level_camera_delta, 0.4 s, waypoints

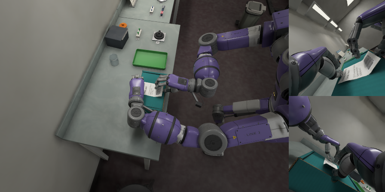R 67 670 417, -69 70 17, -68 -71 17, 22, tips 13 26 124, 21 63 125, 4 63 125, -12 64 122. L -29 672 447, -1 74 68, 1 68 -74, 14, tips 21 -33 124, 21 -61 126, 4 -62 125, -12 -62 122. Base. Camera 765, -1 87 49, 100 1 0

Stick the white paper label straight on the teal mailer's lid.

R541524481500499500499t501500500i500500500m500500500r500500500 L499507500499500500517t488517501m500500500r500500500 B500500500
